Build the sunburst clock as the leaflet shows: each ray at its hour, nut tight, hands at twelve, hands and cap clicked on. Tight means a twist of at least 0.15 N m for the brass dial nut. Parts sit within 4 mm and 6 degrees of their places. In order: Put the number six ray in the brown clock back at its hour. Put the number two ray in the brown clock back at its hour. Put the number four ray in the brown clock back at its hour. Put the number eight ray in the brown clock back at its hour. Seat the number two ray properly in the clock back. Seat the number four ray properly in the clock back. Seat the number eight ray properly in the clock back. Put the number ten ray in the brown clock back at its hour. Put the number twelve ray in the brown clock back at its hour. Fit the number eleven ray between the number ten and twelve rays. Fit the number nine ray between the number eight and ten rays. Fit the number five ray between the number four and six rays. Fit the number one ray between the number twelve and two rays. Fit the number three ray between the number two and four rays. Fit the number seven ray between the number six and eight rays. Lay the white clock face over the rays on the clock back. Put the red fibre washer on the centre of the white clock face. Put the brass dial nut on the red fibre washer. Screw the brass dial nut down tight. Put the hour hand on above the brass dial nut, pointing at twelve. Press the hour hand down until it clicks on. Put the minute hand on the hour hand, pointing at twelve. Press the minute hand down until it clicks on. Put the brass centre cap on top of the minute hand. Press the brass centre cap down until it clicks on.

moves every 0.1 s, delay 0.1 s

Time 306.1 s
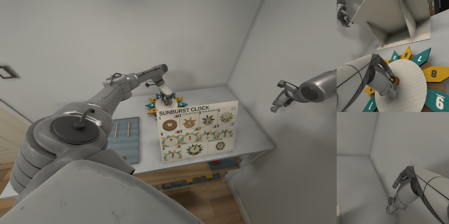C548 R629606357489599509565500576017t516528622i518574624m507547580r489544572e640538250 L497659417501600500425500566008t517466622i519432623m507452568r489454561e445581360 E535548

L502498496500511501500
L500498496
hold
hold
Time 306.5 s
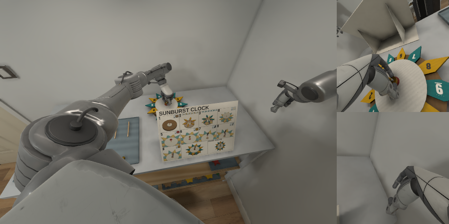C548 R629606357489599509565500576017t516528622i518574624m507547580r489544572e640538249 L497659417500600500436500577008t517466622i519432623m507452568r489454561e457580361 E535548

hold
hold
L500498498500498500500t500494498
L499498499500495500500t500497499i500503499
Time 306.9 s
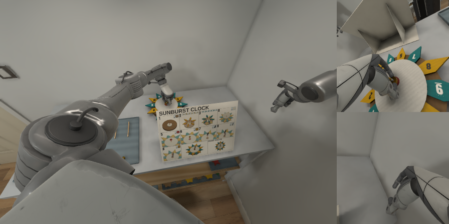C548 R629606357489599509565500576017t516528622i518574624m507547580r489544572e640538249 L497659417500600500435500576008t517466622i519432623m507452568r489454561e458579361 E535548

L499498499500488500500t500501500i499500500
L499498498500479500500i500499500
L498498499501468500500t500501500e448504493
L498498499501458500500t500501500i501499500
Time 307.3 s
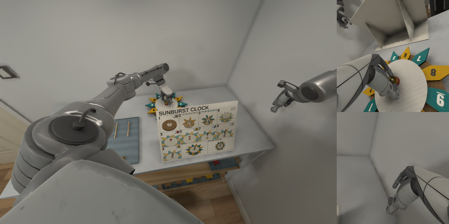C548 R629606357489599509565500576017t516528622i518574624m507547580r489544572e639538249 L497659417499600500419499559011t517468622i518430623m507452568r489454561e448581360 E535548

L498498498501451499500t500503500i500498500
L498498499501448499500e446494484
L499498498501452498500
L500498497501458498500i500500499
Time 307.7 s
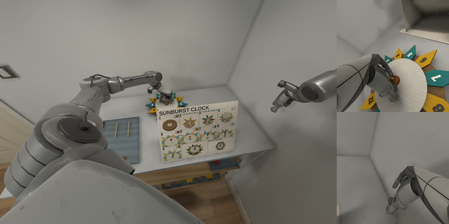C548 R629606357489599509565500576017t516528622i518574624m507547580r489544572e640538249 L497659418497600499401497490015t516470622i518427623m507452568r489454561e423579355 E535548

L501499497501461498500e479513484
L503499497501460498500e488544474
L501499497502457499500m500501502r500501502e499561469
L498499498502453500500i499500501m500501506r500501505
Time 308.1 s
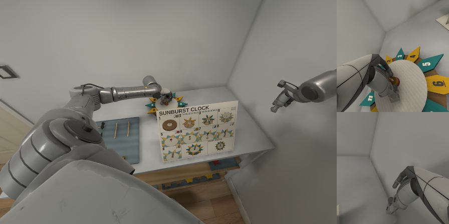C548 R629606357489599509565500576017t516528622i518574624m507547580r489544572e640538249 L497659417500600498424498435015t516471622i518428622m507452568r489454561e413585347 E535548

L499499499502448500500t500501500m500500506r500501506
L501499499502445501500m500500507r500501506
L501499498502444502500m500500506r500501505
L500498498501444502500r500501504
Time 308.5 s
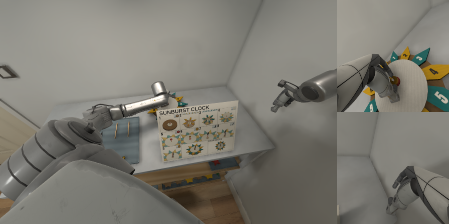C548 R629606357489599509565500576017t516528622i518574624m507547580r489544572e640538250 L497658417501600499491499400015t516471622i518427623m507453576r489456568e421606338 E535548

L501498498501444502500
L501499498501450502500m500500501e561510504
L501499497500461502500m500500501
L500498498500475502500
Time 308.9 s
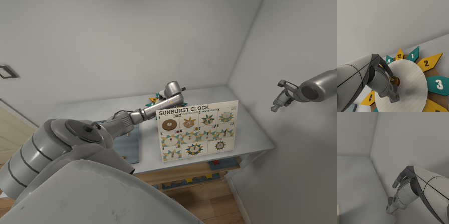C548 R629606357489599509565500576017t516528622i518574624m507547580r489544572e639538249 L496659417502600500563499422015t516472622i518427624m507453579r489456571e444617337 E535548

hold
hold
hold
hold
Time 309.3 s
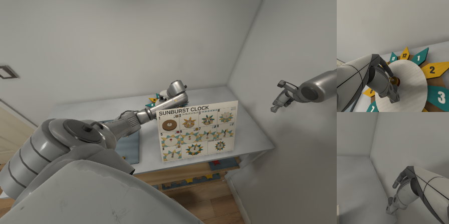C548 R629606357489599509565500576017t516528622i518574624m507547580r489544572e640538249 L496659417500600500574500433015t516472622i518427624m507453580r489456571e452617337 E535548

L500499499500501500500t500497500i500503500
L500499499500503500500t501496500i501505500
L500499499500506500500
L499498499500510500500t501496500i501504500
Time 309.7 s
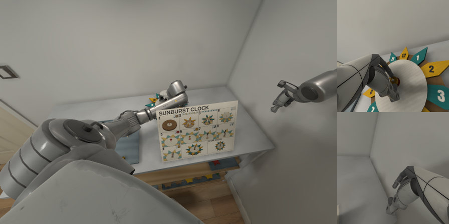C548 R629606357489599509565500576017t516528622i518574624m507547580r489544572e639538249 L497659417500600499572500430011t517469622i518431624m507453580r489456571e451617337 E535548

L499499499500519500500t500499500i500502499
L499499499500529500500t500496499i500505498m500500498r500500498
L499499499500539500500t500493498i501508496m500500496r500500497e456490500
L499500500500547499500t500493498r500500497
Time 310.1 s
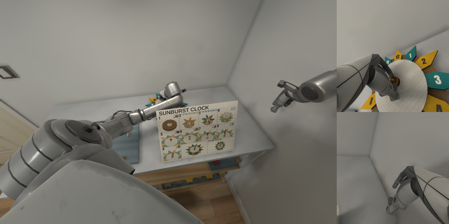C548 R629606357489599509565500576017t516528622i518574624m507547580r489544572e639538249 L497659417499600499544500410009t517468622i518432624m507453579r489456570e442616336 E535548

L499500499500550499500t500492498i501508497m500500497r500500497
L499499499500550499500t500492498m500500497r500500497
L500500499499551499500t500493498m500500497r500500497e463466511
L500499499499550498500t500493498m500500497r500499497
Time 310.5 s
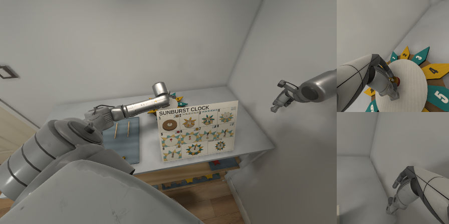C548 R629606357489599509565500576017t516528622i518574624m507547580r489544572e640538250 L497659418498600500471499404008t517467621i518432623m507453574r489456566e422608337 E535548

L500499499499549498500t500493498m500500497r500499497
L500499499499548498500
L499499499499546499500t500493499m500500497r500499497
L499499499499544499500
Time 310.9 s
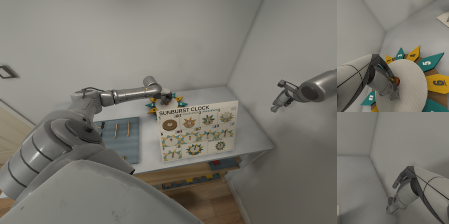C548 R629606357489599509565500576017t516528622i518574624m507547580r489544572e640538250 L497659418498600500414498449008t517467621i518432623m507453571r489455562e413589346 E535548

L499499499499545500500
L500499499499548500500t500494498m500499499r500499499
L500499498498547499500t500494498
L501499498498542499500t500494499m500498499
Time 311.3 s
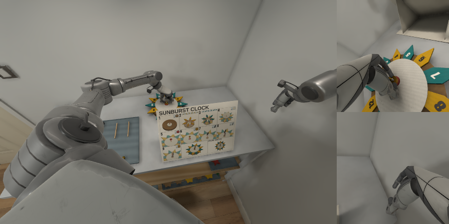C548 R629606357489599509565500576017t516528622i518574624m507547580r489544572e640538250 L497659418498600502401498515008t517466621i518432623m507452568r489454560e424583354 E535548

L501499497499534500500t500494499m500499499
L500499497499525501500t500494499
L500499497499515501500t500494498
L500499497499506501500t500494498
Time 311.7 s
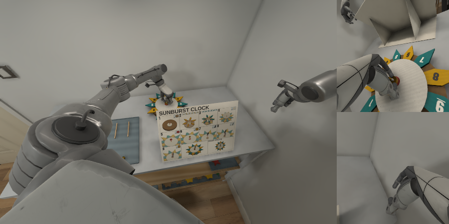C548 R629606357489599509565500576017t516528622i518574624m507547580r489544572e639538249 L497659418500600501418499557009t517466622i518432623m507451567r489454560e442583359 E535548

Lt500494498
Lt500493498
Lt500493498
Lt500493498
L500499498501499500500t500497500i501504499
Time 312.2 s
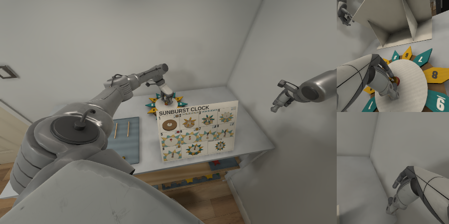C548 R629606357489599509565500576017t516528622i518574624m507547580r489544572e640538249 L497659417499600500419499559009t517467621i518432623m507451567r489454560e445582359 E535548

L500499498501497500500t500501500i500500501
L499498499500491500500i500499500
L499498499500483500500
L499499499500472500500t500501500i500499499
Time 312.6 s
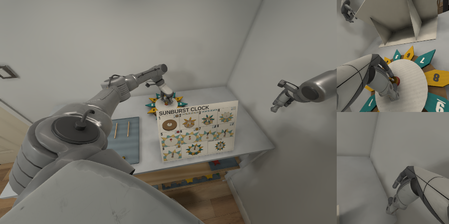C548 R629606357489599509565500576017t516528622i518574624m507547580r489544572e640538249 L497659418499600500414499551011t517468622i518431624m507451567r489454560e442583359 E535548

L499499499501462499500t500502500i500499500e455502486
L498498498501457499500t500503500i500498500
L498498498501456499500t500502500i500498500
L500499498501456498500i499499499
